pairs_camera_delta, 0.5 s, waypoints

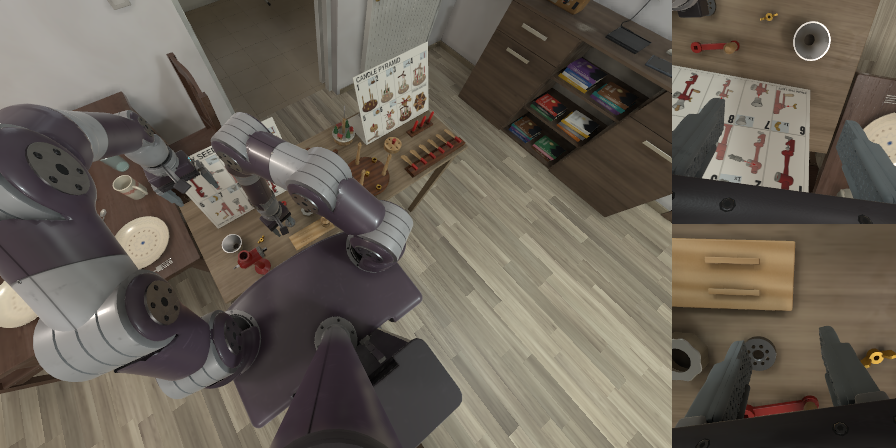R -206 12 883, 9 41 91, -70 67 -23, 58. L -393 -91 629, 0 36 93, -83 52 -20, 94. Base. Camera 913, 0 -36 -93

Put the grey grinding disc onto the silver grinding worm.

R: position x=+7 y=-31 z=+46 rotation rx=+3.8 ry=+13.7 rz=+38.2 | L: position x=+0 y=+0 z=+0 rotation rx=-0.1 ry=+0.0 rz=+0.0 | base forward=+0 left=+0 turn_left=+0.0
